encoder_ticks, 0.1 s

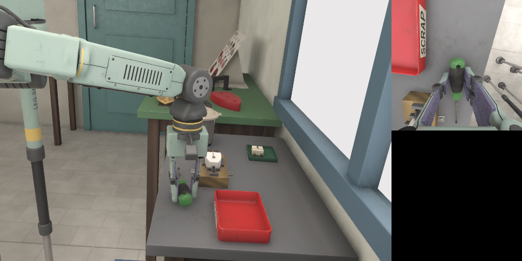R joints 58 106 -98 118 -79 76 121, 657 7 731, 0 1 -100, -89 -46 -1, 29. Torso joints 546. Base. Camera 879 -623 1123, -29 89 -35, 94 33 6
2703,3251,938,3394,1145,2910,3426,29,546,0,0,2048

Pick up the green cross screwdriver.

2704,3271,958,3391,1163,2926,3425,24,546,0,0,2048
